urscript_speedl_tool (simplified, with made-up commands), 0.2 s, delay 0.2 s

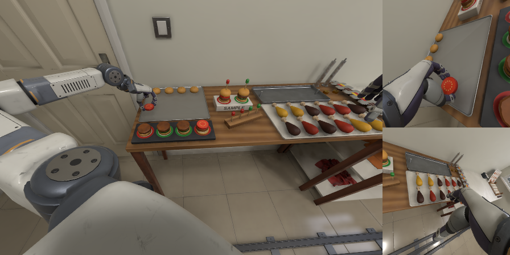R 461 209 276, 0 100 0, 61 0 79, 96, tips 15 -12 123, 21 106 124, 4 106 125, -13 107 122, -28 104 102. L -218 414 540, 0 100 1, -66 0 -75, 46, tips 15 -15 125, 24 -76 126, 7 -77 125, -10 -41 59, -22 -40 54. Base. Head 38 47. Camera 473, 0 73 68, 100 0 0

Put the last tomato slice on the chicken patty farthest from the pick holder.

right: speedl(in_tool([0.000, 0.000, 0.000, 0.00, 0.00, 0.00]), a=5)
right: rq_move(0)
right: set_thumb([0.000, 0.000, 0.000])
right: set_index([0.000, 0.000, 0.000])
right: set_middle([0.000, 0.000, 0.000])
right: set_ring([0.000, 0.000, 0.000])
right: set_little([0.000, 0.000, 0.000])
left: speedl(in_tool([0.149, 0.158, -0.021, 0.00, 0.00, 0.00]), a=5)
left: rq_move(175)
left: set_thumb([0.000, 0.000, 0.000])
left: set_index([0.000, 0.000, 0.000])
left: set_middle([0.000, 0.000, 0.000])
left: set_ring([0.000, 0.000, 0.000])
left: set_little([0.000, 0.000, 0.000])
set_base([0.000, 0.000, 0.00])
set_head([0.00, 0.00])
